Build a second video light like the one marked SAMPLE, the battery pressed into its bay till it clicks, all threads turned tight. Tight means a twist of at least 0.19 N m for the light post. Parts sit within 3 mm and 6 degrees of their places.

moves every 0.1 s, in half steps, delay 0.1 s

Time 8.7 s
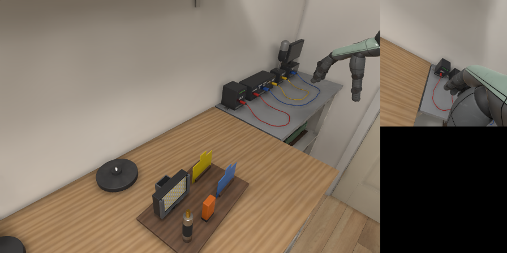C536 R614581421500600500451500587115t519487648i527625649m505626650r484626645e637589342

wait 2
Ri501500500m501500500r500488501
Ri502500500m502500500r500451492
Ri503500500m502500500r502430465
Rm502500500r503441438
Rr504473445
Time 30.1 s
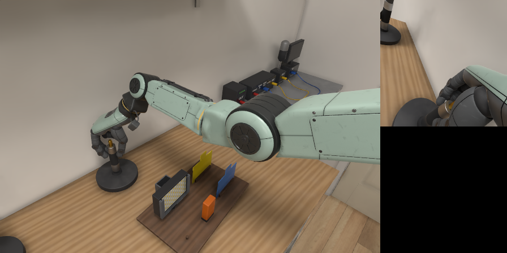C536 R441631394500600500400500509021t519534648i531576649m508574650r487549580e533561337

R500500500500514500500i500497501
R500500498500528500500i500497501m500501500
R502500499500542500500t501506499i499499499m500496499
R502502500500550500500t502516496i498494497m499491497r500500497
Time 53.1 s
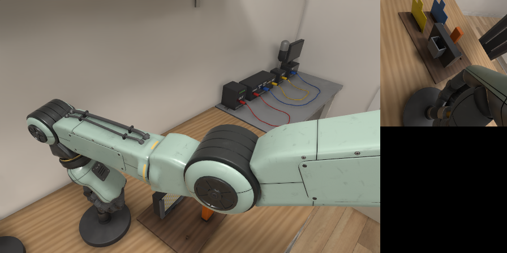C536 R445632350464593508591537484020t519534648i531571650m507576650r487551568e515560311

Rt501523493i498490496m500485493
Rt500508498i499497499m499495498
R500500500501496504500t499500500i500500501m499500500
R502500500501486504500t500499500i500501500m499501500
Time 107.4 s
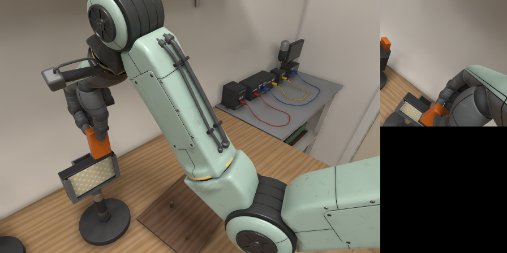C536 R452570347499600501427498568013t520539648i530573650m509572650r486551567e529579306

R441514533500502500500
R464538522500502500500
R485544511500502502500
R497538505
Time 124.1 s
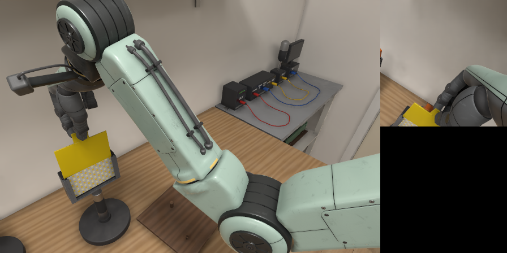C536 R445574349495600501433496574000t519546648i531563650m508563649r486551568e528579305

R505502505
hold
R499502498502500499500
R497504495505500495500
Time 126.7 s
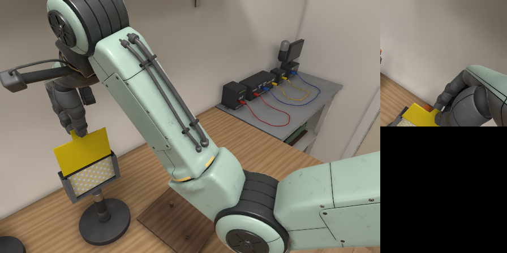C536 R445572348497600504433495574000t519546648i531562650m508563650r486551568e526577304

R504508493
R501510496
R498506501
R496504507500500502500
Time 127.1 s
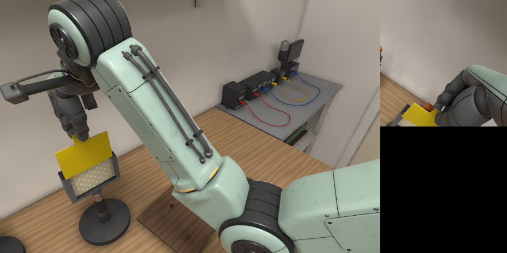C536 R446573347497600506433493574000t519546648i531562650m508563650r486551568e527580302

R498502510497500505500
R502502511495500505500
R504502509495500505500
R504502507
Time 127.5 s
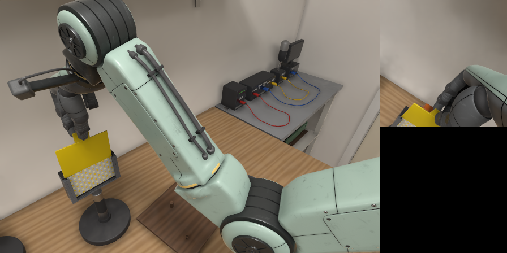C536 R446574349494600504433493574000t519546648i531562650m508563650r486551568e528580304

R505502505
R503500503
R500502498502500499500
R497504495505500495500
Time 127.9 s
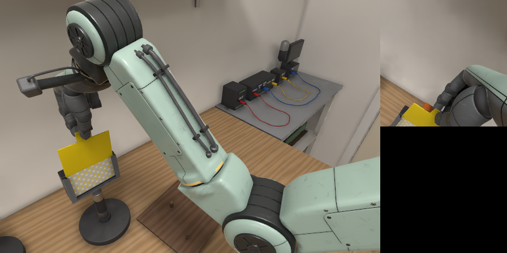C536 R446574350493600503433493574000t519546648i531562650m508563650r486551568e529581304

R496506493505500495500
R494506490503500495500
R497506493
hold
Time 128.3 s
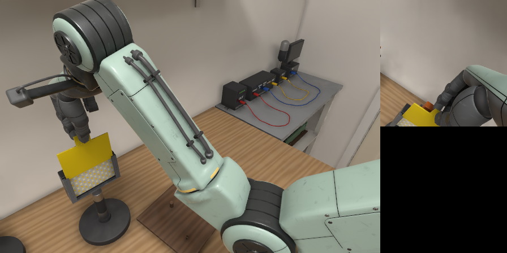C536 R446576348497600506433493574000t519546648i531562650m508563650r486551568e528580303

hold
hold
hold
R500506500
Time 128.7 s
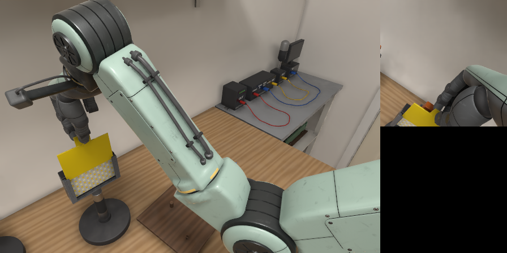C536 R446576348497600506433493574000t519546648i531562650m508563650r486551568e528580302

R500516500
R500526500
R500532500
R500538498
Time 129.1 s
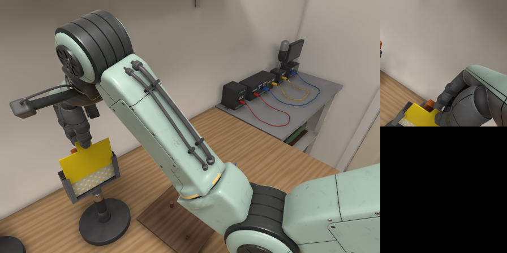C536 R446580348497600506433494574000t519546648i531562650m508563650r486551568e530582302

R500540498
R500536500
R500532500
R500524500
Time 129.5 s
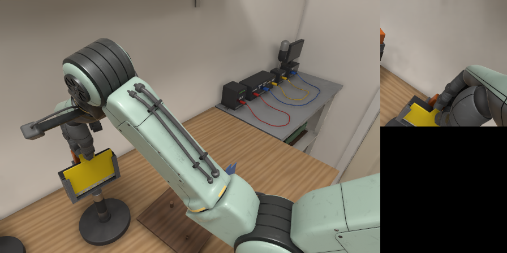C536 R446588348497600506433494574000t519546648i531562650m508563650r486551568e533586300

R500516500t502510497i498493497m500493496
R502510500
R502506500
R500502500
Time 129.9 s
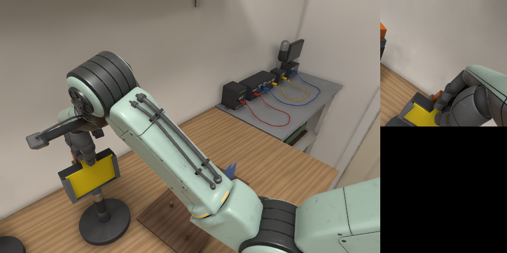C536 R446592348497600506433494574000t520546648i530562650m508563649r486551568e535587300

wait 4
R500498500
hold
hold
hold
R502498500t501505499i499497499m500497499
R502496499t501500500i500499500m500499500
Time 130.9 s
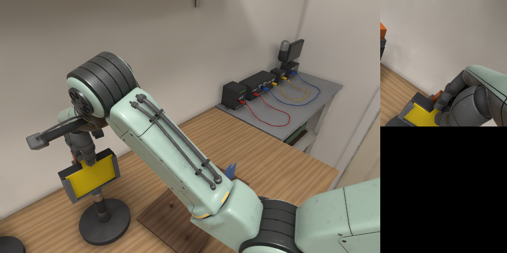C536 R446592348497600506433493574000t520546648i530562650m508563649r486551568e535587299

Rt500499500i500501500m500501500
R502498499
R502496499t500500499i500501499m500501499
R502494499t500499500i500501500m500501500
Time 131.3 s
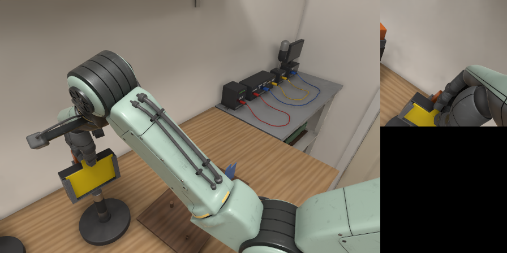C536 R446591348497600506433493574001t520544649i531563650m508564650r486551568e535588299

R500484498t500495500i500506500m500505500r500500501
R500472498t500494500i500509500m500508500r500498505
R505458495t500497500i500507500m500506500r500499506
R513448489r500499506
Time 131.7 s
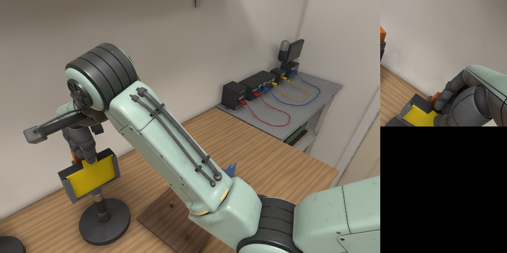C536 R446588347497600506433493574010t520540649i531569650m508569649r487551569e534586300

R530444470t500501500r500499506
R544448455r500499505
R542460454r500499504
R533470465
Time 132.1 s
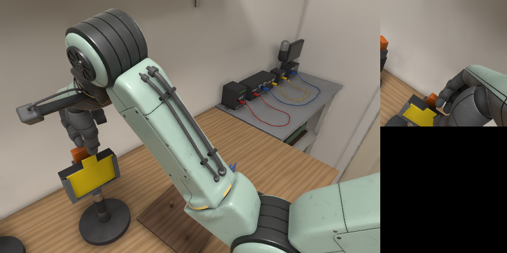C536 R452576342496600507433493574013t520540648i531572650m509572650r487549577e532585299

R519484482
hold
hold
R500500500498500500500
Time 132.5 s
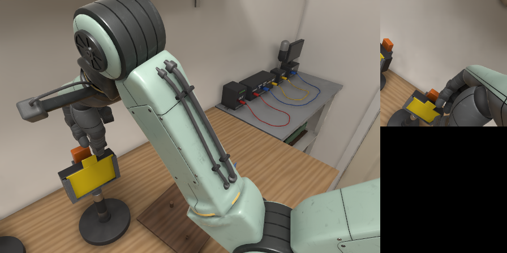C536 R457572337497600506433493574013t520540648i531572650m509572650r487549579e532585297

hold
R500500500
hold
hold
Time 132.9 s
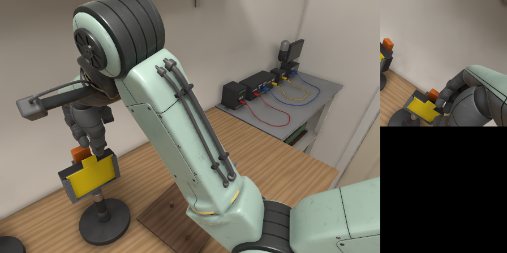C536 R457572337497600506433494574013t520540648i531572650m509572650r487549579e531585297

hold
hold
hold
hold
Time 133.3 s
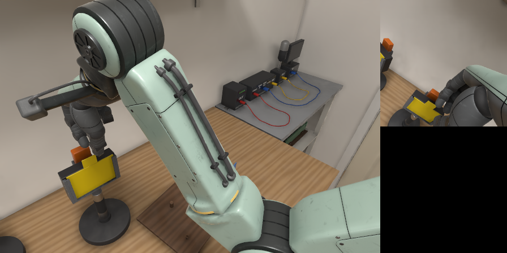C536 R457572337497600506433494574013t520540648i531572650m509572650r487549579e531585297

hold
hold
hold
hold
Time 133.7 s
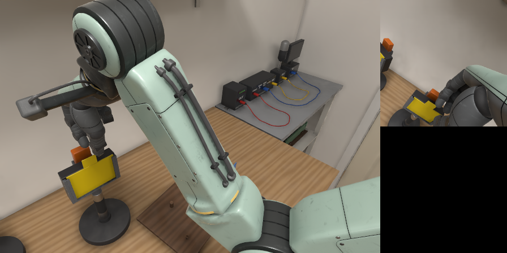C536 R457572337497600506433494574013t520540648i531572650m509572650r487549579e531585297

done
